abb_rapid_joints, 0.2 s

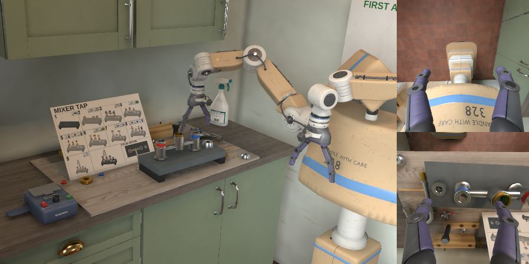R joints 1 132 -38 75 -66 50 73, 175 -696 192, 0 0 -100, 100 -4 0, 126, tips 0 -71 147, 0 73 147. L joints 155 -15 -112 83 -49 66 -69, 283 -31 274, 0 0 -100, 0 -100 0, 126, tips 0 75 146, 0 -74 147. Torso joints 518. Base. Camera 1417 675 864, -63 -69 -35, -75 66 6
T_ROB_R: MoveAbsJ [1.4,132.1,-37.8,75.0,-66.1,49.9,73.4], vmax, fine, tool0;
T_ROB_R: g_MoveTo 126.1;
T_ROB_R: Set_thumb [0.0,-71.0,147.3];
T_ROB_R: Set_index [0.0,72.5,147.0];
T_ROB_L: MoveAbsJ [155.3,-14.6,-112.1,83.3,-49.5,65.5,-69.4], vmax, fine, tool0;
T_ROB_L: g_MoveTo 126.1;
T_ROB_L: Set_thumb [0.0,74.6,146.0];
T_ROB_L: Set_index [0.0,-74.1,146.5];
Set_torso [517.5];
Set_base [0.0,0.0,0.0];

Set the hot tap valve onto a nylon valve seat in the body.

T_ROB_R: Set_thumb [0.0,-74.8,145.9];
T_ROB_R: Set_index [0.0,74.1,146.5];
